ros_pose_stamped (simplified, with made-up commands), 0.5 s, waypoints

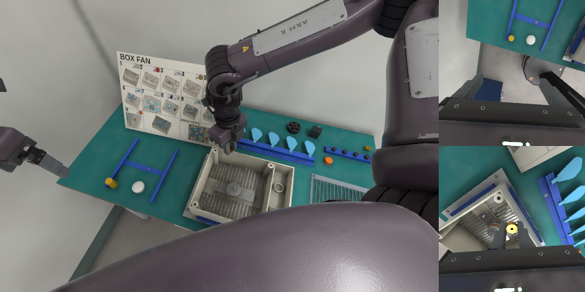R 407 -155 139, -13 -7 -99, 47 -88 0, 20. L 400 287 298, 0 0 -100, -42 -91 0, 110. Base. Camera 121 -21 651, 50 -17 -85, -32 -95 0
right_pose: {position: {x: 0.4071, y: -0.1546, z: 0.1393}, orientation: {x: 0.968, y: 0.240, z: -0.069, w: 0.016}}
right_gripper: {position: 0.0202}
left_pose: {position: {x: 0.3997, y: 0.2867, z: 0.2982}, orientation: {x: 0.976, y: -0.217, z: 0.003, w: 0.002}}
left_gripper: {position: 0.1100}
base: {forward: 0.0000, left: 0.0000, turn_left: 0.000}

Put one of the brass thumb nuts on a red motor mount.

right_pose: {position: {x: 0.3617, y: -0.1088, z: 0.1390}, orientation: {x: 0.773, y: 0.630, z: -0.055, w: 0.042}}
right_gripper: {position: 0.0078}
left_pose: {position: {x: 0.3997, y: 0.2870, z: 0.2981}, orientation: {x: 0.976, y: -0.217, z: 0.003, w: 0.002}}
base: {forward: -0.0002, left: 0.0001, turn_left: 0.000}
